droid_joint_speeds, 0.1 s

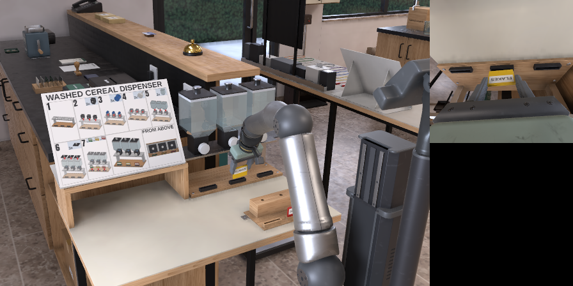R joints 95 23 -10 94 12 37 -23, -92 -608 81, -6 -45 -89, 100 0 -7, 59. Torso joints 243. Base. Camera 719 710 809, -44 -82 -38, -88 47 0

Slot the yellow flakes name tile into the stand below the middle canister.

[0.00, 0.10, 0.00, -0.14, 0.01, 0.04, 0.01, 0.56, 0.000, 0.000, 0.000, 0.00]
